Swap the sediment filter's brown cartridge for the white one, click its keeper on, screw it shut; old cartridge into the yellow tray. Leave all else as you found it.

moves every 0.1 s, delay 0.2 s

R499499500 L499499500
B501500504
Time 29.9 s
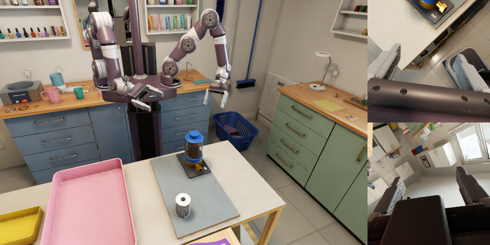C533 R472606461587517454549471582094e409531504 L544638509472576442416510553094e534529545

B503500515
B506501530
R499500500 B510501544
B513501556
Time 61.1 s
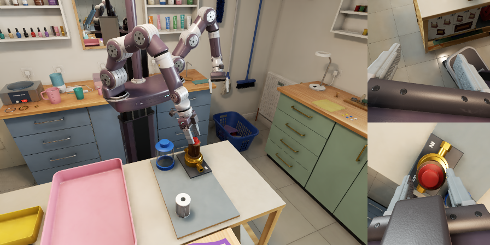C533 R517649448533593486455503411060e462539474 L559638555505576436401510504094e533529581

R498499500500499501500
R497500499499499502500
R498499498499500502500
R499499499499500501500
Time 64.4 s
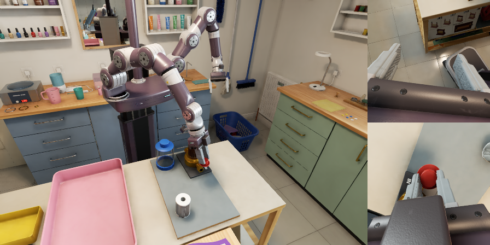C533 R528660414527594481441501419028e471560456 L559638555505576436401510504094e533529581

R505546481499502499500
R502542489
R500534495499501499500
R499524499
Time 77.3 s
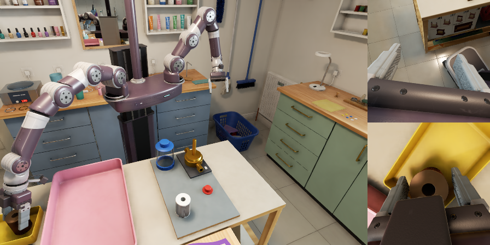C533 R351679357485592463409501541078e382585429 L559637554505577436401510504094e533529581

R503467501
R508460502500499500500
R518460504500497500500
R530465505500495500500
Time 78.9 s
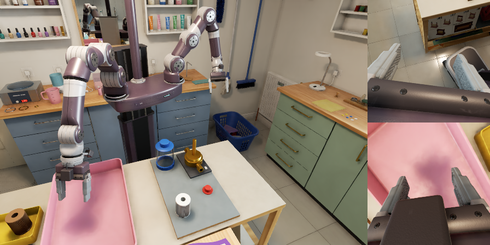C533 R413656366499592460400499500078e415552437 L559638555505577436401510504094e533529581

R559502510500487499500
R559502510500486500500
R559502510501486500500
R559502509501487499500
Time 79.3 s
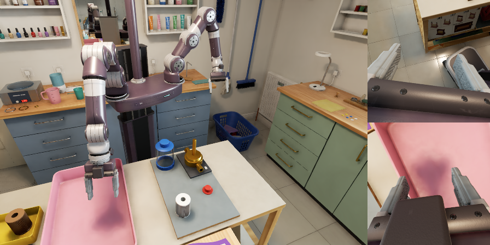C533 R438656370507592460402500482078e427552439 L559638555505577436401510504094e533529581

R558502509500487499500
R558502509500487499500
R558502510500488499500
R559502510500488499500
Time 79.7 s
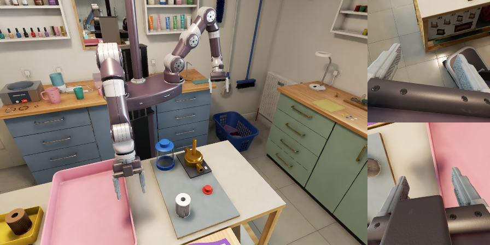C533 R459657373513592463406499466078e435554439 L559638555505577436401510504094e533529581

R557501510500488500500
R556501509500489500500
R549501508500491499500
R537501507500493499500
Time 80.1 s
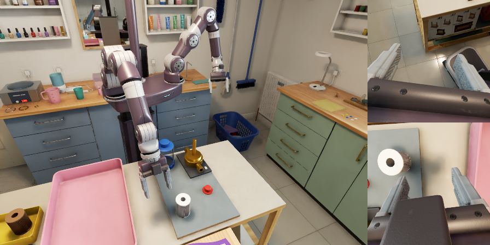C533 R486658377519592466414499449078e450560442 L559638555505577436401510504094e533529581

R522500505500495499500
R509499502
hold
R499500500
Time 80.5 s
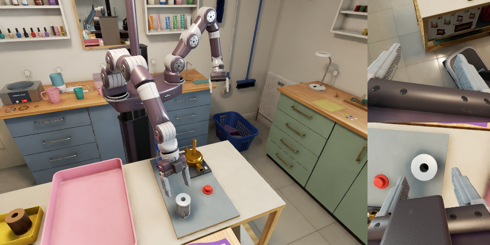C533 R500659380522592468419499442078e455563442 L559638555505576436401510504094e533529581

hold
R502502497
R508506492
R511512489500499500500
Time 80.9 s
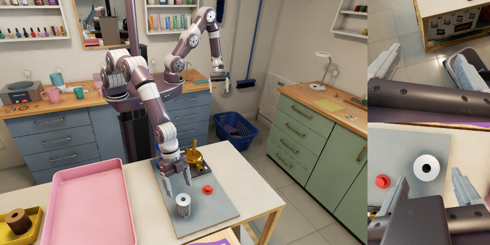C533 R501659380523592468419500441078e455564442 L559638555505576436401510504094e533529581

R511519489
R508524491
R503529496
R500528499
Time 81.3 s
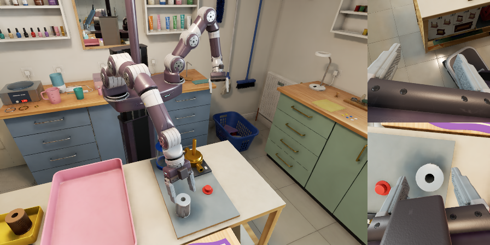C533 R505665375523592469420500441078e458574439 L559638555505576436401510504094e533529581

R498523501
R498514500
R498506500
hold
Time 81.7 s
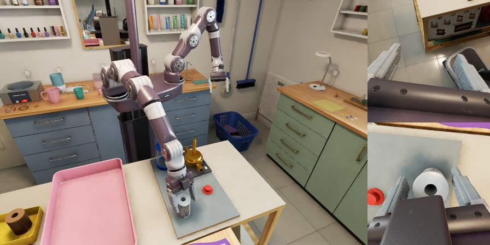C533 R506676375523592468420500441078e459582438 L559638555505576436401510504094e533529581

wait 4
R498499500
hold
hold
hold
R498499501500500500478
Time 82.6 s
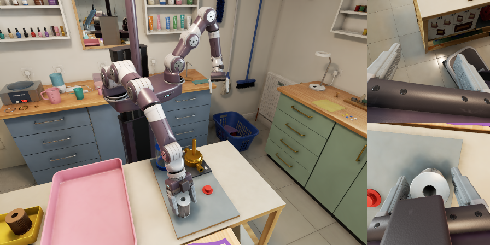C533 R506677375523592468420500441078e459583438 L559638555505576436401510504094e533529581

hold
hold
R499499500
R499493500
R499482500500500499497
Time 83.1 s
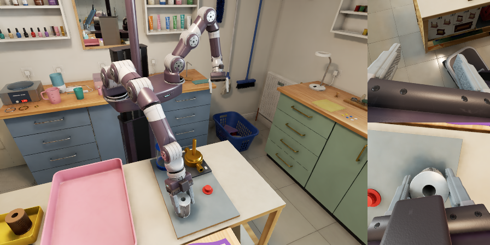C533 R506677375523592468420500441058e459582438 L559638555505576436401510504094e533529581

R499471502
R500465507500499500500
R502463517500497500500
R504463528500496500500
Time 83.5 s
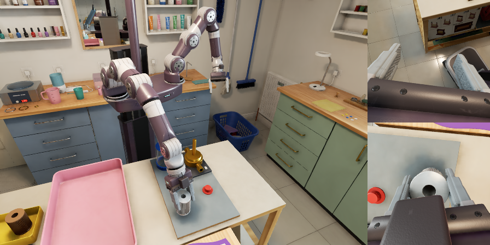C533 R506669375524592468420500440058e458574440 L559638555505576436401510504094e533529581

R506466538500495500500
R508469544501493500500
R508473547501492501500
R509476548501492501500
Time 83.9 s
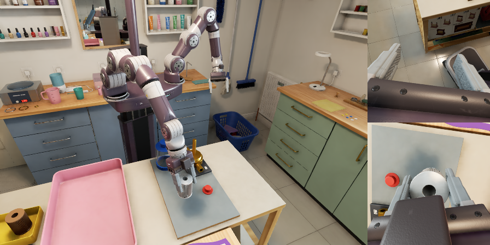C533 R508656385526591468423500436058e458561446 L559638555505576436401510504094e533529581

R509478549501491500500
R509478550501491500500
R508478551501490500500
R508480551501489500500
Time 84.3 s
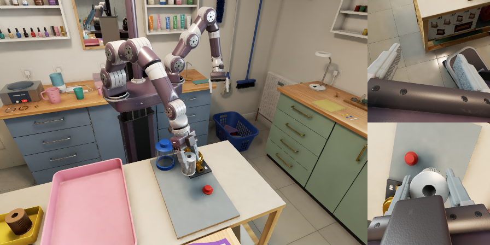C533 R512644408529592472432500427058e457545461 L559638555505576436401510504094e533529581

R509481551501489500500
R510482551501489500500
R509486549501489500500
R507492543500490500500
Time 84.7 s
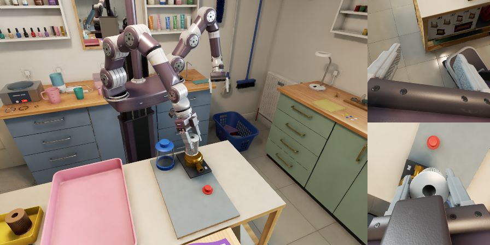C533 R517636429533592477444500417058e454536472 L559638555505576436401510504094e533529581

R505499532500493500500
R503506519501495500500
R500509508
hold
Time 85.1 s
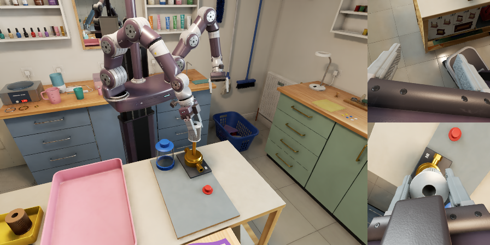C533 R520634445535592481454499411058e454534478 L559638555505576436401510504094e533529581

hold
R499499501
hold
hold
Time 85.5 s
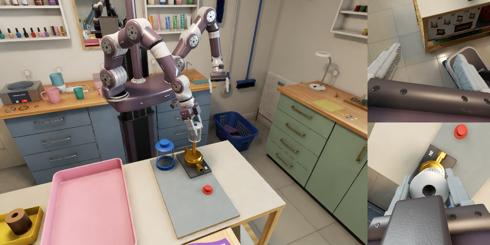C533 R520636446535592482455500411058e455535478 L559638555505576436401510504094e533529581

R499500500
R498502499
R498503499
R498504500
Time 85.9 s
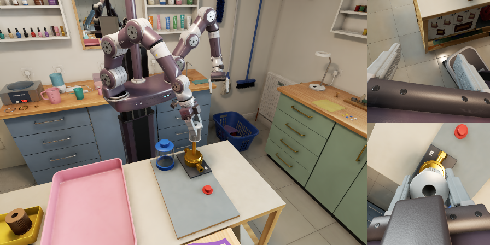C533 R520636446535592482455500411058e455535478 L559638555505576436401510504094e533529581

R498504500
R498504500
R499503500
hold
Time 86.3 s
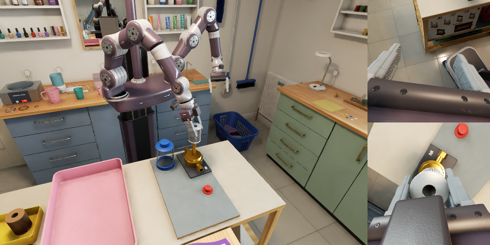C533 R520638446535592482455500411058e456536478 L559638555505576436401510504094e533529581

hold
hold
R498510500
R498522500
R498530500
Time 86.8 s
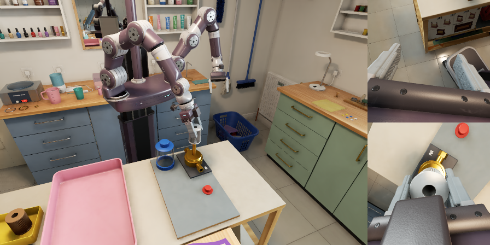C533 R520639446536592482455500411058e457537477 L559638555505576436401510504094e533529581

R498532500
R498531500
R497529501
R498521500
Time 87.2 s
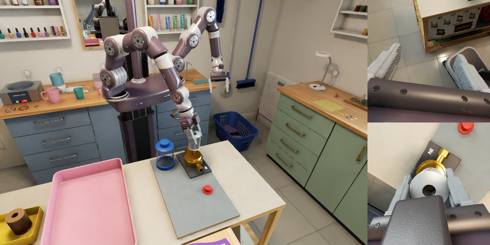C533 R520653446535592482455500411058e463545474 L559638555505576436401510504094e533529581

R498513500
R498505500
hold
hold
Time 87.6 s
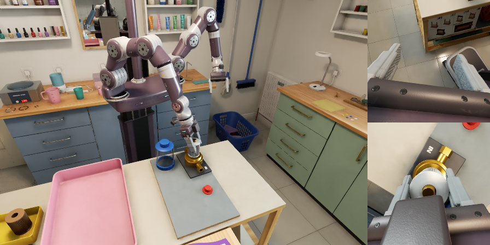C533 R520661446535592482455500411058e465550473 L559638555505576436401510504094e533529581

R498499500
hold
R498499500500500500518
hold
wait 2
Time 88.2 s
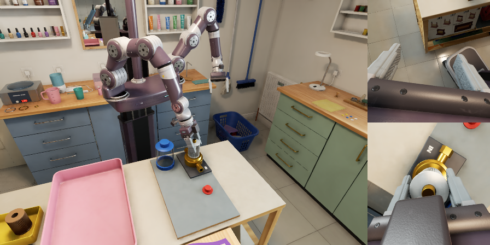C533 R520661446535592482455500411074e465550473 L559638555505576436401510504094e533529581

R499493500
R499482500
R499471498
R499463496500501501500
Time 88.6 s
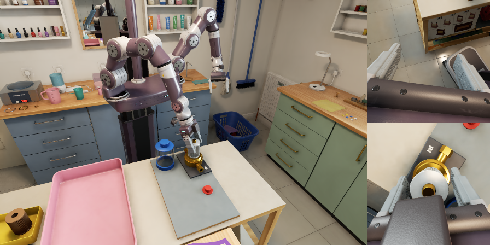C533 R520658446535592482455500411076e464548474 L559638555505576436401510504094e533529581

R500465490501502501500
R502475484501503502500
R505489475501505502500
R507502466501506502500
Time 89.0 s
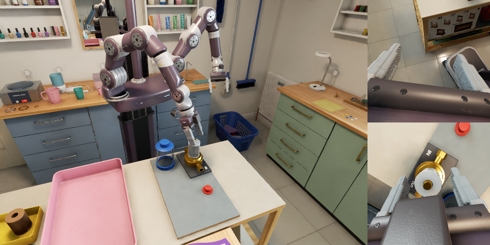C533 R520645443534592482454500411076e460541475 L559638555505576436401510504094e533529581

R507513460501507501500
R508521456500507501500
R508527456500507501500
R507532459500506501500
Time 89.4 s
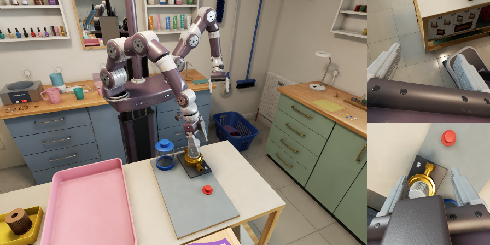C533 R524649426529594481445500416076e464548466 L559638555505576436401510504094e533529581

R506535463500505500500
R505538469500504500500
R503536477500504500500
R501530487
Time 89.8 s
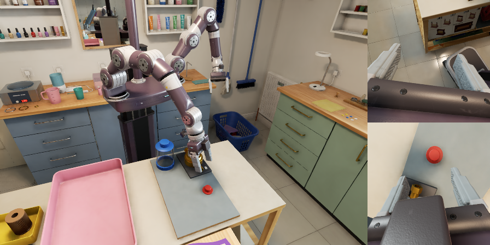C533 R527664411526594480439500421076e470565455 L559638555505576436401510504094e533529581

R500519495
R499508499
hold
hold
